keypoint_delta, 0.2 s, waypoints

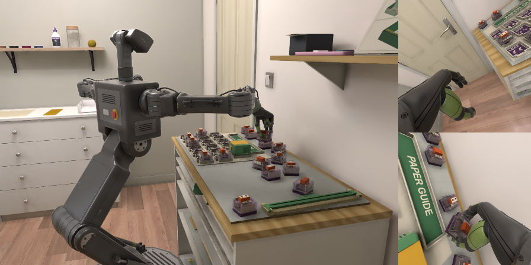R 308 375 1442, 16 95 -25, 71 6 70, 47, tips 16 17 125, 23 78 126, 6 79 125, -10 43 56, -22 42 51. L -270 339 1905, 0 100 0, -92 0 -39, 60, tips 15 -9 125, 24 -84 125, 7 -84 126, -10 -41 66, -21 -39 59. Base. Camera 1339, 0 24 97, 100 1 0

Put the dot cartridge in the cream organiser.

R466500541499500512484499483t501520496i499490499m500490497r499500500l500500500 L499500500505500502497500498t500500500i500500500m500500500r500500499l500500499 B500500500
